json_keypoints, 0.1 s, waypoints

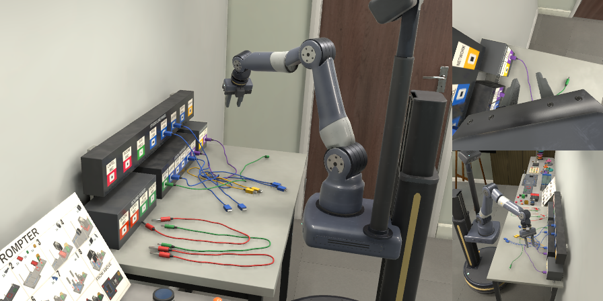R 527 -350 241, 26 -44 -86, -86 -51 0, 37. Base. Camera 92 1609 758, 21 -92 -34, -97 -24 3
{"arm": {"points": [496.1, -298.0, 344.6, 551.4, -335.6, 240.9, 502.1, -365.0, 241.2]}, "base": [0.0, 0.0, 0.000]}

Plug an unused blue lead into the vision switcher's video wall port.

{"arm": {"points": [488.1, -267.9, 344.1, 535.3, -314.0, 239.9, 481.6, -334.1, 240.2]}}
